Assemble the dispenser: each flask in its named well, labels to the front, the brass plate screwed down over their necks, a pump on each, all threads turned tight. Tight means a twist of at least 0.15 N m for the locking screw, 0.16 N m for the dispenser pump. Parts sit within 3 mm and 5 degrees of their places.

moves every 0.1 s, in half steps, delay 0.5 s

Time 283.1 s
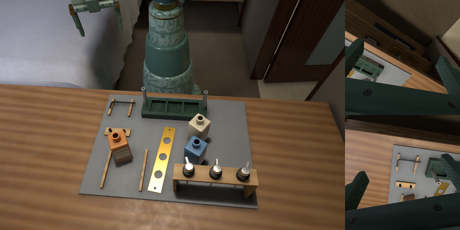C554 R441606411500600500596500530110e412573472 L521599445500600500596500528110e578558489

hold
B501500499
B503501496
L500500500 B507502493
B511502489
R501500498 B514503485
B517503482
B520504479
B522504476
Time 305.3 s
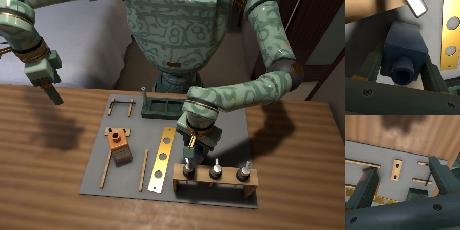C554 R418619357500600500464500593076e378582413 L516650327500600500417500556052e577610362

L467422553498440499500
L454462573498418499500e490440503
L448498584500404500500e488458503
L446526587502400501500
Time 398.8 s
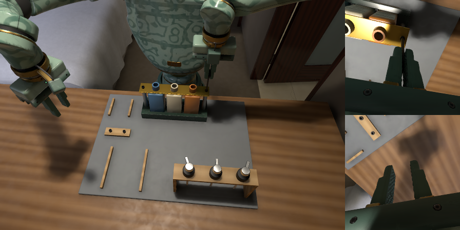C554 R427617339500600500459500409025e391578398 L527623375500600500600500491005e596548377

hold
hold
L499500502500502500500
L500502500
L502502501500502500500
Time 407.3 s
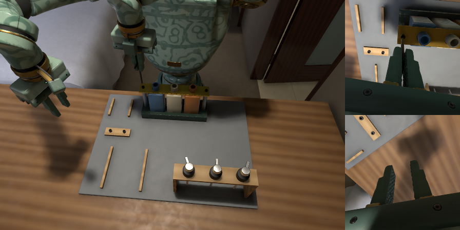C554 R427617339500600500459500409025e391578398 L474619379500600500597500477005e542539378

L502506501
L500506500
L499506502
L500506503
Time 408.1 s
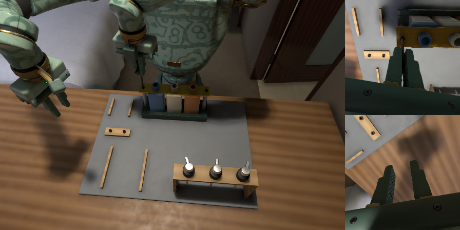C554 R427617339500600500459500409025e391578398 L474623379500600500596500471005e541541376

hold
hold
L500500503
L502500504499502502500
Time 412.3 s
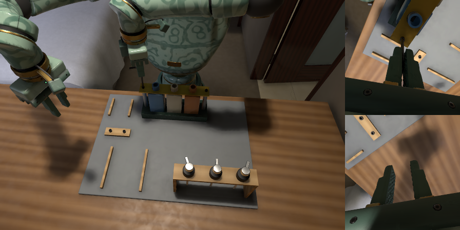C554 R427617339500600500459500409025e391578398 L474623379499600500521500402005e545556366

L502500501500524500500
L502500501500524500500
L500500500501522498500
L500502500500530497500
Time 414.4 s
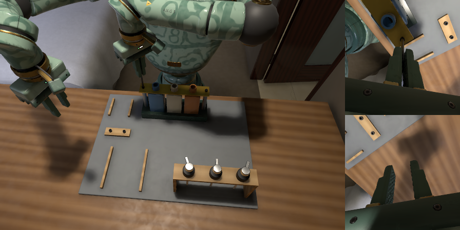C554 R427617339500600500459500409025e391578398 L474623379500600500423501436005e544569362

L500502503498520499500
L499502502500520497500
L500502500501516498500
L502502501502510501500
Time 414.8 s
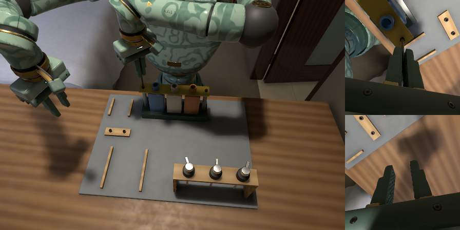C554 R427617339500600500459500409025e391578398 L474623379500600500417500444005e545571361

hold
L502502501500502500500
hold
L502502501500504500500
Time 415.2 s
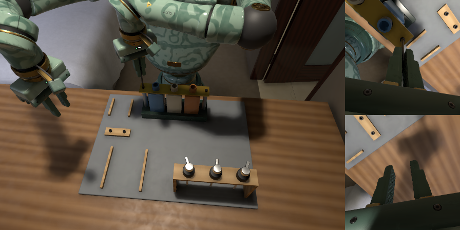C554 R427617339500600500459500409025e391578398 L474623379501600500411501455005e544572361

L500502500500508500500
L502500501500512500500
L502502501500514500500
L502502501500512500500
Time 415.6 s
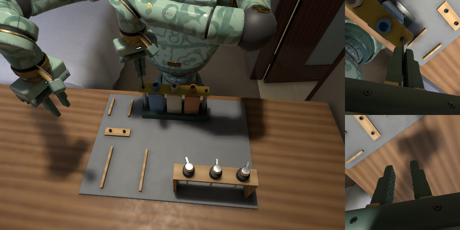C554 R427617339500600500459500409025e391578398 L474623379500600500409500459005e544573361

hold
L500502500501504498500
hold
hold
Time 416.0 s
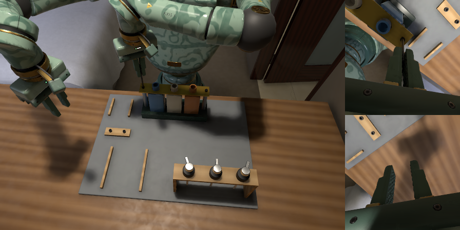C554 R427617339500600500459500409025e391578398 L474623379500600500407500463005e544573361

L500500500500496500500
L500500500500490500500
L500500500500484500500
L502498501500480500500
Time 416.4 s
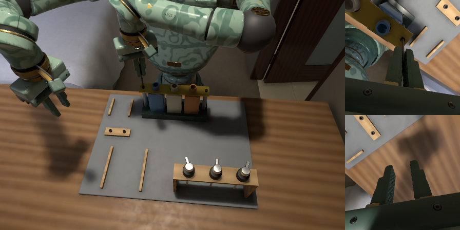C554 R427617339500600500459500409025e391578398 L474623379500600500406500467005e544574361

L502496501500482500500
L502492501
L502488501
L502486501
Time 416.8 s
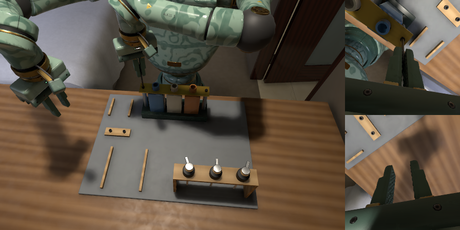C554 R427617339500600500459500409025e391578398 L474623379501600500407501464005e544573361

L499490502
hold
hold
L502498501
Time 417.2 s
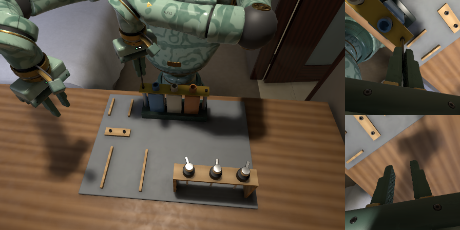C554 R427617339500600500459500409025e391578398 L474623378500600501411501454005e544572361

hold
hold
R518498506498500496500 L506500489501510511500
R539496512496498489500 L511500473505520526500
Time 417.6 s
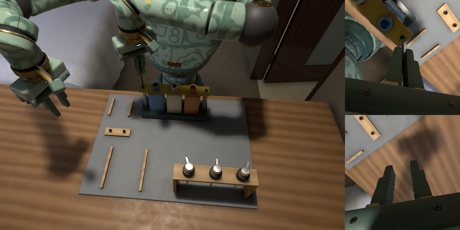C554 R427617339500600500459500409025e391578398 L474621379501600501411501454005e544570362

R571494516493496480500 L522502449511536549500
R594492522491494473500 L530502432510548566500
R609492526489494469500 L537504420503552578500
R615490531487494467500 L539504416495552585500e607678547
R618488533487494465500 L541506418487546586500e578664565
R617490532487494465500 L539506424483538581500e546632568
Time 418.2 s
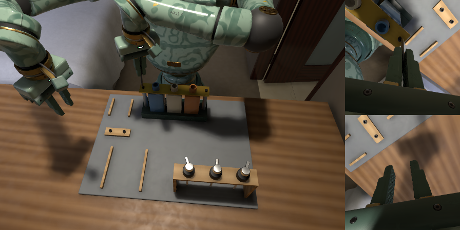C554 R431616340503600498459500409025e390578399 L475621376492600503408493461005e550575360

R610502524489494469500 L528502441485526562500
R595514518491496475500 L518500463488514541500
R565524507494498485500 L508500483493506522500
R534526501
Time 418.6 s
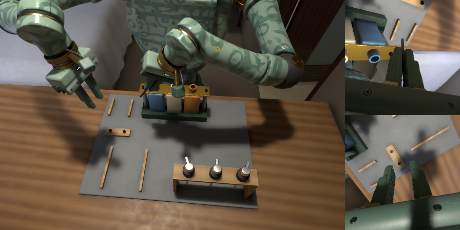C554 R452615345524597491463500407025e390583398 L481621360446582519416446494005e575609362

R516516499
R504506501
hold
hold
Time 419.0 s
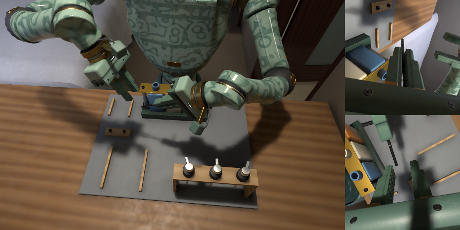C554 R475615350544588484466500406025e394592395 L488622347419552526450415515005e582629373

R509518502501496498500
R516538502501494498500
R520544500
R520538497500498500500
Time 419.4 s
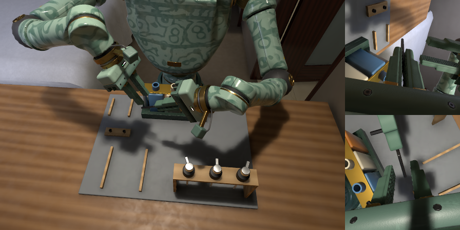C554 R479619350547587483466500406025e396595394 L488622346417550526453413516005e582630374

R514524498
R508512499
R503504500500500500500
hold
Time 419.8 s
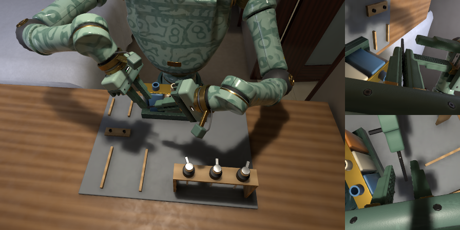C554 R482624350548587485469501405025e397598393 L488622346417550526453413516005e581630374

hold
R499498502500500500475
hold
hold
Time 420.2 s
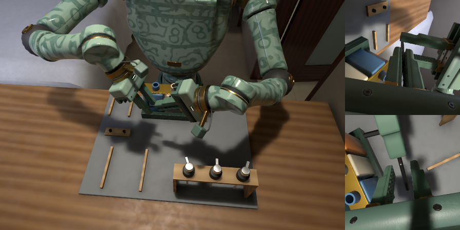C554 R484628349548587485469501405025e400602393 L488622347417550526453413516005e581630374

hold
hold
hold
L500498500500500500520
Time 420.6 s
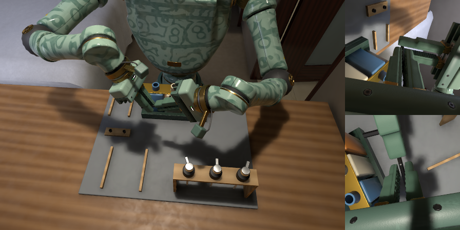C554 R484628349548587486470501405005e400602393 L488622347417550526453413516005e581630374

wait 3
L508494499
L522486494
L545472487501500498500
L570456478501500496500
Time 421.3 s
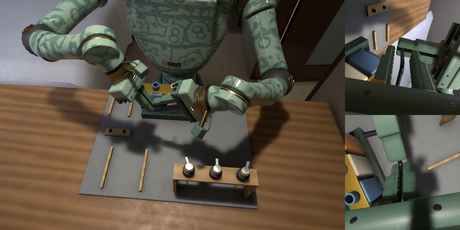C554 R484628349548587486470501405005e400602393 L488621346417549526453413516024e581630374

L573460458504492478520
L552482432513480447500
R496496505504508501500 L531500413519466423510
R490490510513520500500 L521506407516454414500
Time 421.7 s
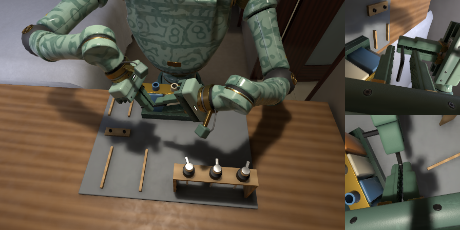C554 R484628349548587486470501405005e400602393 L491620345417550526453413516025e583629374

R483478522523540500500 L518508408509446413500
R475468536534564501500 L518508408500442414500
R469460544540580503500 L517522415493446424500
R465458546544590506500 L515548431488454437500
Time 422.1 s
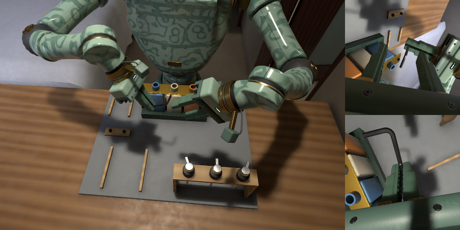C554 R484628349548587486469501405005e400602393 L504614334430568523432427505046e589615368

R465458546544594506500e477406520 L511562453490468457500
R466458547541596506500 L504556478493484480500
R465474549538596506500 L501538496
R465500549534598508500
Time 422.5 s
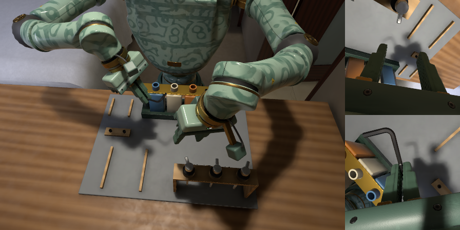C554 R480623354542590487438518424005e396595393 L507616314476597509407479470046e573588359

R463536548530598510500 L499504502498500499500
R462572546527600511500
R463598545523600510500
R463608545520602510500
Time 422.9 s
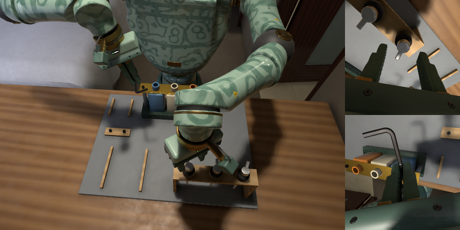C554 R473615364530595490405529488005e392576398 L509627306499600501412500453046e558585358

R463610545516602512500
R463610545515600514500
R467610540510588513500
R474610530504568511500
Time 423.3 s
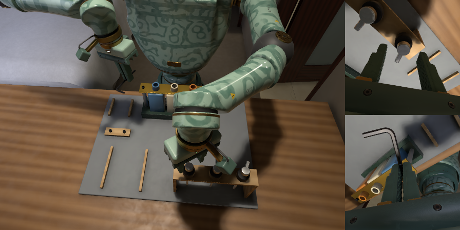C554 R465626374517598494421517559005e389568402 L509628306500600500412500453046e558586358

R485592519502544507500
R493566510500520503500
R498538503499506502500
hold
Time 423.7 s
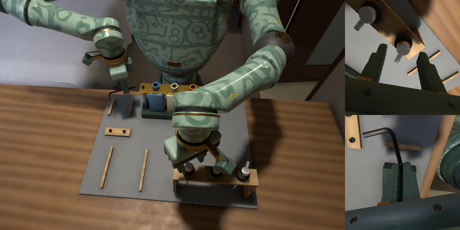C554 R457649384505600499480502598005e388573402 L509628306500600500412500453046e558586358

hold
hold
hold
hold
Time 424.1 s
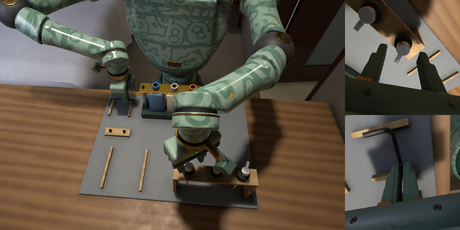C554 R455666387500600501507499600005e389582399 L509628306500600500412500453046e558586358

R502500501504500498500
R502502501506498495500
R500506500
R499508502
R499510502
R502510501
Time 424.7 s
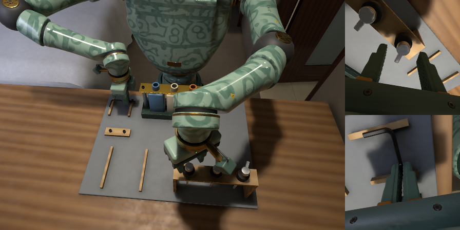C554 R455668387500600500507500600005e389584399 L509628306500600500412500453046e558586358

R502506501
R500498500
hold
hold
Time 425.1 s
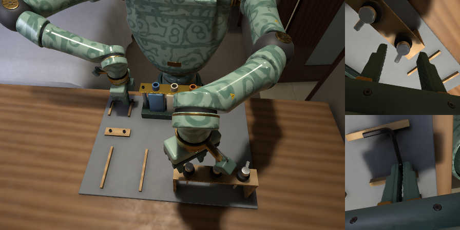C554 R455669387502600503506497600005e389585400 L509628306500600500412500453046e558586358

R500500503
hold
hold
R502498501500500500520
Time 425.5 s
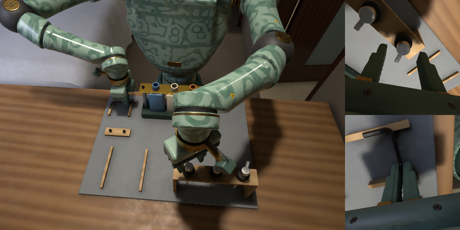C554 R455670387502600503506497600005e389586399 L509628306500600500412500453046e558586358

hold
hold
hold
R500498500 L500500500
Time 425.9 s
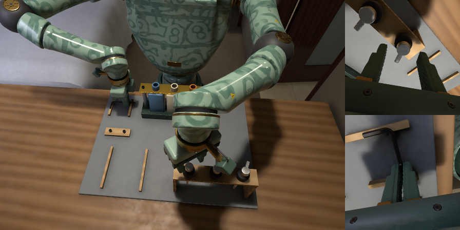C554 R455670387502600503506497600005e389586399 L509628306500600500412500453046e558586358

R500484500 L499516502
R497464498 L497536500500502500500
R481438485 L500546500
R462420468 L499544502500502500500
R444414455 L499534502
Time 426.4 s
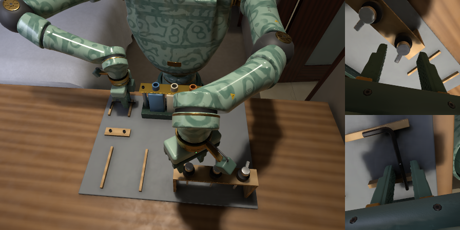C554 R455670387502600503506497600025e389586399 L509628306500600500412500453046e558586358

R436414448499500502500 L499522502500500500460
R431416445 L500510500500500500460
R431414445 L502502501500500500466
R431414445499502502500
